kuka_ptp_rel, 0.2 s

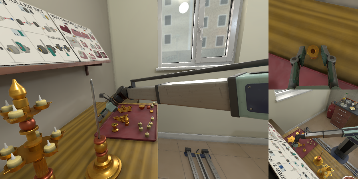R joints 44 79 228 219 48 -63 99, 852 -556 36, 70 26 -67, 35 -94 0, 40. Torso joints 694. Camera 474 121 403, 19 -95 -25, -98 -18 -6

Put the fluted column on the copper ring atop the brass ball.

PTP_REL {A1 -0.01, A2 -0.05, A3 0.1, A4 0.1, A5 0.02, A6 0.04, A7 -0.04}
